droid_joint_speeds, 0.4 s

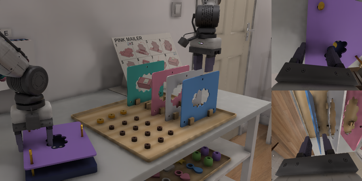R joints -19 49 -103 116 -30 -74 31, -166 -214 202, 0 0 -100, 98 -21 0, 34. L joints 1 51 -85 95 7 -43 50, 79 309 59, 0 0 -100, -53 -85 0, 61. Torso joints 689. Base. Camera -508 675 400, 55 -78 -29, -81 -58 0

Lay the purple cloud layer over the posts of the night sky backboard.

[0.00, 0.00, 0.00, 0.00, 0.00, 0.00, 0.00, 0.64, -0.01, -0.13, 0.01, -0.26, 0.00, 0.13, -0.03, 0.23, 0.000, 0.000, 0.000, 0.000]
